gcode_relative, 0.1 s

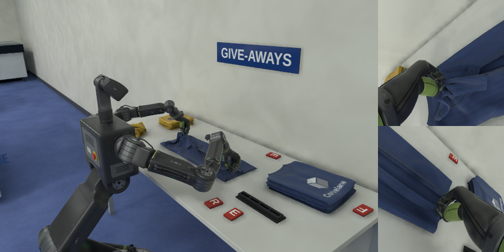R 566 -243 49, -8 0 -100, 100 0 -8, 0, tips 18 50 120, 22 59 126, 5 53 124, -13 51 122, -28 53 109. L 617 248 95, -5 -1 -100, -100 -5 5, 0, tips 14 -47 121, 22 -56 126, 3 -56 125, -13 -49 122, -28 -52 110. Base. Camera -435 -1341 828, 53 78 -34, 82 -58 -3

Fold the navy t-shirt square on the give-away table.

T1 G91 G1 X1.3 Y-0.6 Z-2.0 A0.0 B0.5 C0.0 S0.0
T2 G91 G1 X5.7 Y-0.1 Z-6.3 A0.0 B0.3 C-0.5 S0.1
